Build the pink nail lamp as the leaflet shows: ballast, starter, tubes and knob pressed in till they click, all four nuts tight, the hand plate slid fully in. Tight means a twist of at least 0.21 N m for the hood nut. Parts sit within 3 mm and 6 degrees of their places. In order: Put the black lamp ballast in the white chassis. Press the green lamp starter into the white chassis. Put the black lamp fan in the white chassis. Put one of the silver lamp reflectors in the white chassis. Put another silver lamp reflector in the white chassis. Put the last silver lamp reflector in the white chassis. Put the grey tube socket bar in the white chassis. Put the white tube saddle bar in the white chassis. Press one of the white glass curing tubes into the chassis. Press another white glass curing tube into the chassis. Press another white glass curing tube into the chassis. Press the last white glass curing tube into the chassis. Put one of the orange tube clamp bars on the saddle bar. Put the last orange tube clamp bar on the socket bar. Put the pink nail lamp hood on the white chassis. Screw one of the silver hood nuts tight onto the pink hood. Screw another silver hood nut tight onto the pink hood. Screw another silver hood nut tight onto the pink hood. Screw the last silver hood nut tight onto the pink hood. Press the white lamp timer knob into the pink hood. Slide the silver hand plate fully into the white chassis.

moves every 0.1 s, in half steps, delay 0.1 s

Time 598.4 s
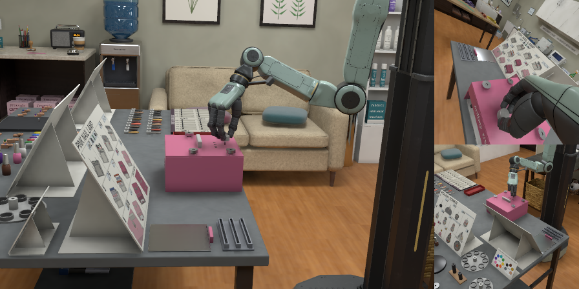C516 R508606655500600500427500431019t520536648i530575650m508575649r487552567e608574667

R500508500t500513496
R500508500500502500500
R500506500500516500500
R500504502500532500500m500494498
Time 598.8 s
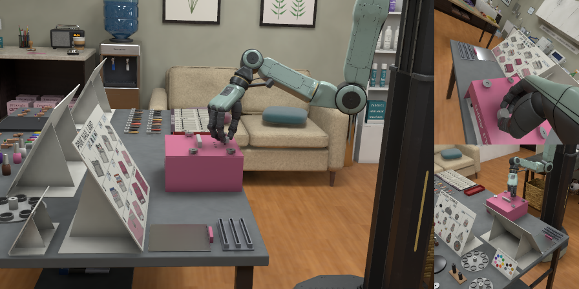C516 R508607655500600500426500433019t520536648i531575649m508575649r487552567e608574667

R500504500500536500500
R498502498500538500500t501514496m500492497
R500502498500538500500t503516495i499493498m500491496
R500502500500536500500t505519495m499490496
